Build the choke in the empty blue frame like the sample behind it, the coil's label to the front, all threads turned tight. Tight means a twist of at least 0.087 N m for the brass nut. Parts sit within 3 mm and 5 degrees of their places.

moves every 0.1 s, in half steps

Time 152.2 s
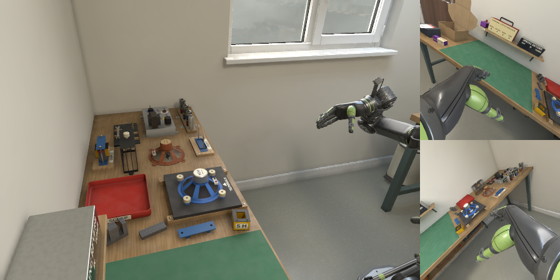C529 R619610486445550433426507566096t515488623i521606624m504606625r487607622l472604602e693635551 L618615359426555538545499589096t515512623i521394624m504394625r487393622l472396602e688626302

R501498499 L501498499
R501494499 L501494499
R501482499e500484500 L501482499e500484500
R500466500e500468500 L500466500e500468500
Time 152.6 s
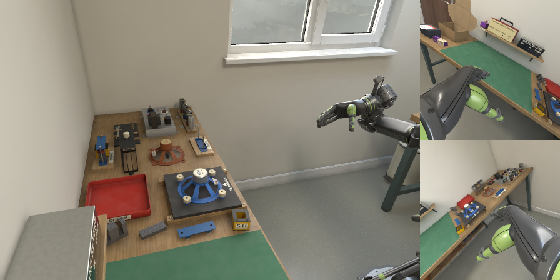C529 R619607486445550433426507566096t515488623i521606624m504606625r487607622l472604602e693634551 L618612359426555538545499589096t515512623i521394624m504394625r487393622l472396602e688624302

R500452500e501452501 L500454500e499458501
R500448497e501446501 L501450499e499456501
R500450497e500450500 L500452497e500454500
R501452499e500454500 L500454497e500454500
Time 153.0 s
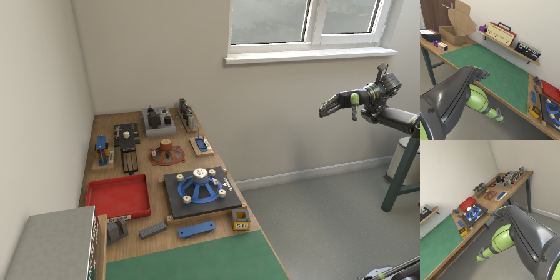C529 R619596486445550433426507566096t515488623i521606624m504606625r487607622l472604602e693622551 L618601359426555538545499589096t515512623i521394624m504394625r487393622l472396602e688614302

R501456499e500458500 L501456499e500456500
R501458499e500460500 L501456499e500458500
R501460499e500464500 L501460499e500460500
R501464499e499470499 L501466499e501464499
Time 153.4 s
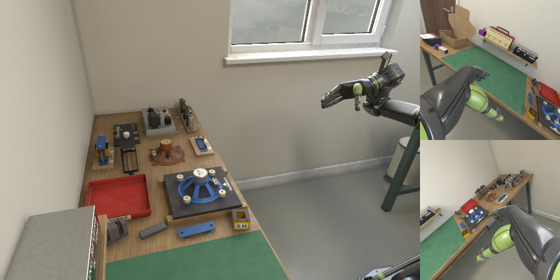C529 R619587486445550433426507566096t515488623i521606624m504606625r487607622l472604602e693613551 L618592359426555538545499589096t515512623i521394624m504394625r487393622l472396602e688605302

R501476499e498484496 L501478499e504472498
hold
hold
hold
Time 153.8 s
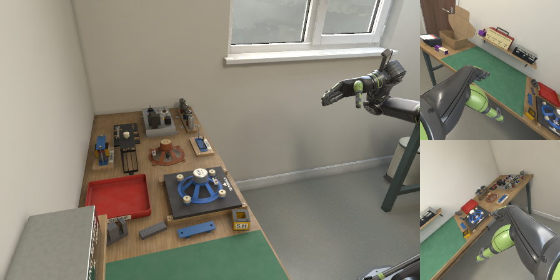C529 R619586486445550433426507566096t515488623i521606624m504606625r487607622l472604602e693611550 L618591359426555538545499589096t515512623i521394624m504394625r487393622l472396602e689602302

hold
hold
hold
Ri501500500r500495501
Rm501500500r500472499l501485506
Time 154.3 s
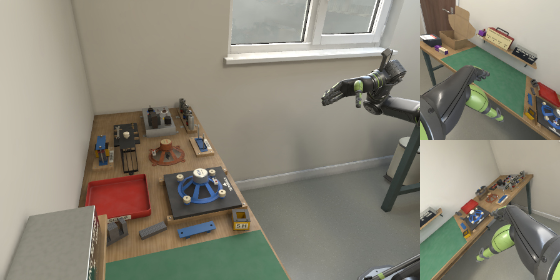C529 R619585486445550433426507566096t515488623i522605624m504606625r487603622l472604602e693611551 L618591359426555538545499589096t515512623i521394624m504394625r487393622l472396602e688602302

Ri502500500m502500500r501440477l505454502
Rr502442452l507437477
Rr505467448l506453454
Rr502492471l504482458
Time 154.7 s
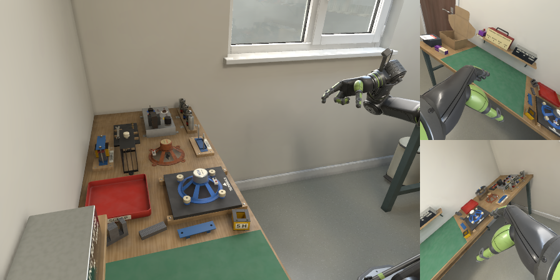C529 R619585486445550433426507566096t515488623i523606624m506606625r490540573l478537573e693611551 L618591359426555538545499589096t515512623i521394624m504394625r487393622l472396602e688602302

hold
Rr500500498l501500496
Rr500501496l501501497 B501500500
Rr500500498l501500498 B505499501
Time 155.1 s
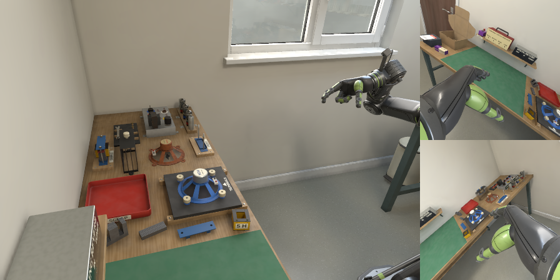C529 R619585486445550433426507566096t515488623i523606624m506606625r490540567l479539561e693611551 L618591359426555538545499589096t515512623i521394624m504394625r487393622l472396602e688602302

Rr500500498 B511499501
B519498502
B526497503
B532496504
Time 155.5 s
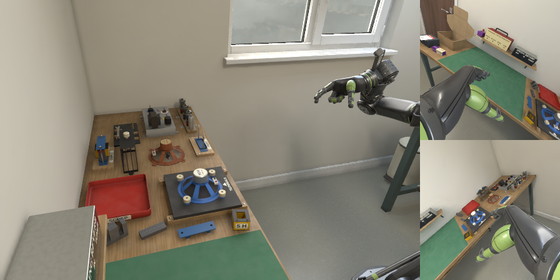C529 R610585485445549432425507566096t515488623i523606624m506606625r490540566l479539560e685611550 L610590357426555538545499589096t515512623i521394624m504394625r487393622l472396602e682602301

B538496504
B543495505
B548495506
B552494506
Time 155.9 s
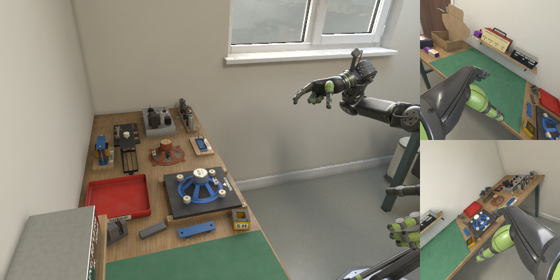C529 R592585482446550432424507565096t515488623i523606624m506606625r490540566l479539560e664611548 L594590355425555537544499590096t515512623i521394624m504394625r487393622l472396602e665602299

B556494506
B560494507
B562494507
B564493508
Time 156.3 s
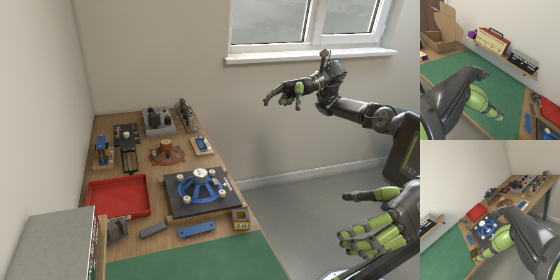C529 R565585477448550431423507563096t515488623i523606624m506606625r490540566l479539560e636611545 L569591350424555535542499591096t515512623i521394624m504394625r487393622l472396602e641602296

B565493508
B566493508
B566492507
B564492507
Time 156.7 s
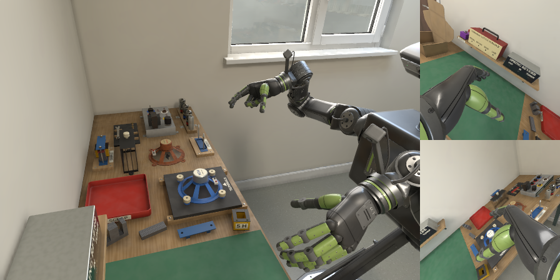C529 R530585470450550429421507561096t515488623i523606624m506606625r490540566l479539560e604611540 L538591343424555533539499592096t515512623i521394624m504394625r487393622l472396602e615602292

B562493507
B560494507
B557494507
B554494506
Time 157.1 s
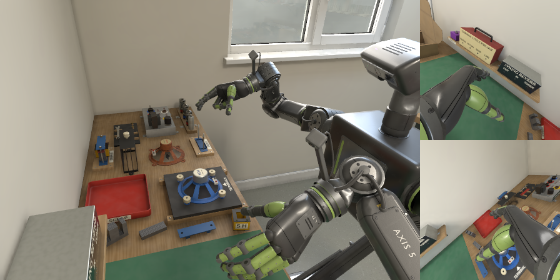C529 R506586465451550428420507560096t515488623i523606624m506606625r490540566l479539560e575611536 L516591338423555532538499593096t515512623i521394624m504394625r487393622l472396602e592602288

B550495506
B545495505
B539496505
B533496504
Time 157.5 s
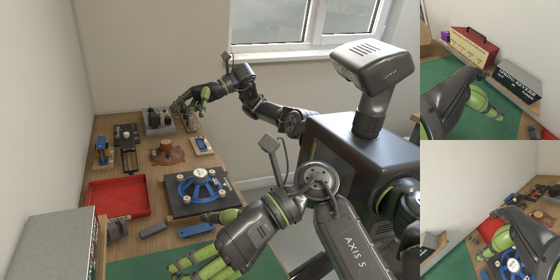C529 R484586459452550427419508558096t515488623i523606624m506606625r490540566l479539560e553611532 L496591333423556530536499593096t515512623i521394624m504394625r487393622l472396602e574602284

B527497503
B520498502
B514499502
B507499501
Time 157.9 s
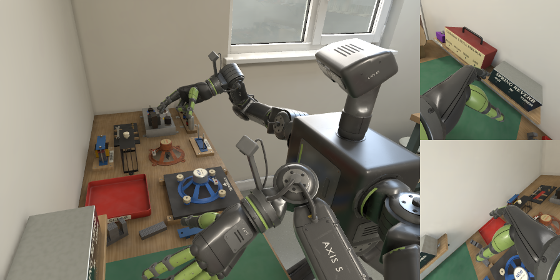C529 R475585457453550427419507558096t515488623i523606624m506606625r490540566l479539560e543611530 L488591331422555530535499594096t515512623i521394624m504394625r487393622l472396602e565602282

hold
hold
hold
hold
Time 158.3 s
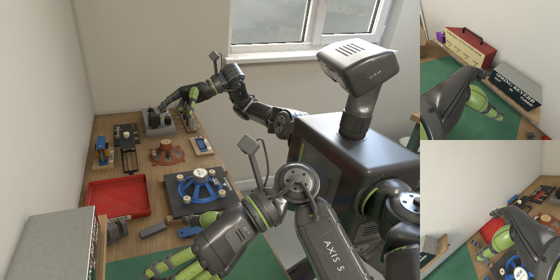C529 R476585457453549427419507558096t515488623i523606624m506606625r490540566l479539560e542611530 L489590331422555530535499594096t515512623i521394624m504394625r487393622l472396602e565602282

hold
hold
hold
L503498500
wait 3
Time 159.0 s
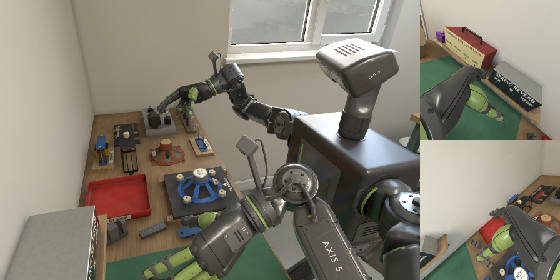C529 R476585457453550427419507558096t515488623i523606624m506606625r490540566l479539560e542611530 L489591331422555530535499594096t515512623i521394624m504394625r487393622l472396602e565602282

R501498493496498499500
R502498483489496498500
R504496474481492494500
R505494464474488490500
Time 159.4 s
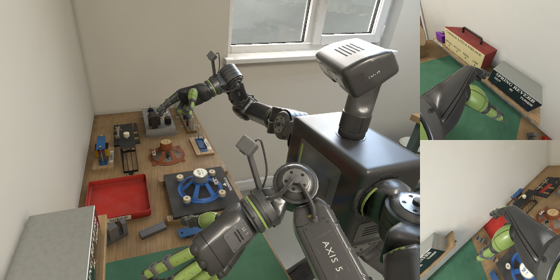C529 R476585453458543420417516553096t515488623i523606624m506606625r490540566l479539560e542611530 L489591331422555530535499594096t515512623i521394624m504394625r487393622l472396602e565602282

R508492456467486489500
R512490448458484484500
R513484444451482480500
R516476441445480474500
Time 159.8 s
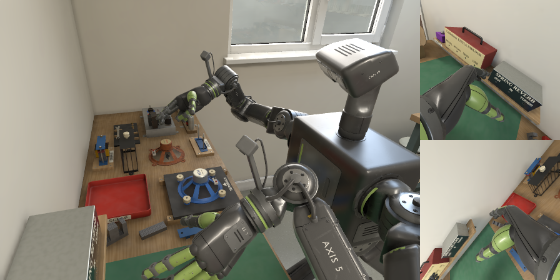C529 R479581441473518405415542532096t515488623i523606624m506606625r490540566l479539560e540613529 L489591331422555530535499594096t515512623i521394624m504394625r487393622l472396602e565602282

R518468438436478466500
R520460440430476461500e484512488
R520450445424476453500e481514485
R516442452421476444500e480512487
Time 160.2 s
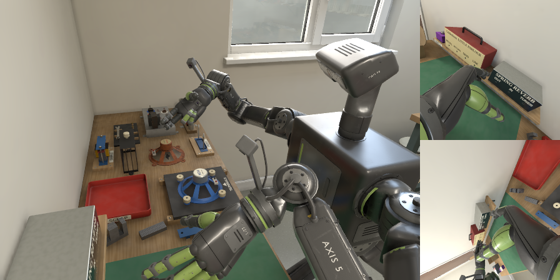C529 R483572430488478403429570493096t515488623i523606624m506606625r490540566l479539560e537615526 L489591331422555530535499594096t515512623i521394624m504394625r487393622l472396602e565602282

R511436461418474436500e478512485
R503430473414472428500e477512484
R489430485413470421500e477510484
R471434496412470412500e475508483
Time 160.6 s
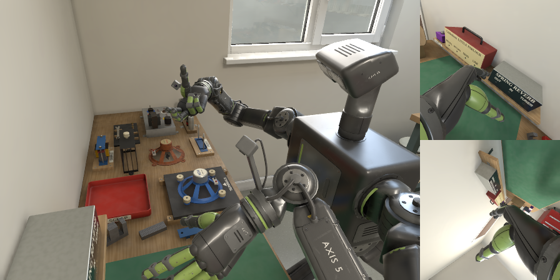C529 R481554425475427436486568428096t515488623i523606624m506606625r490540566l479539560e532617523 L489591331422555530535499594096t515512623i521394624m504394625r487393622l472396602e565602282

R455442505412468407500e472508480
R441456511413468402500e472506480
R424476515413468397500e472506480
R411494514413468394500
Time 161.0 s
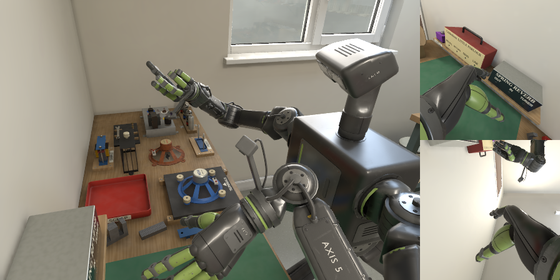C529 R468547428435430470532510406096t515488623i523606624m506606625r490540566l479539560e526617519 L489591331422555530535499594096t515512623i521394624m504394625r487393622l472396602e565602282

R401518510414472392500
R398542508417476395500e469496475
R400564501417480395500e469494475
R408582495421486396500e469488475
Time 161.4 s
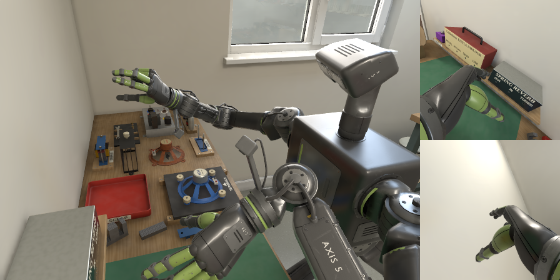C529 R444558430403485483522429434096t515488623i523606624m506606625r490540566l479539560e519616513 L489591331422555530535499594096t515512623i521394624m504394625r487393622l472396602e565602282

R419598488426496400500e469488475
R433610482430504404500e466486469
R447616481436512410500e466484466
R464616481445518415500e467480468
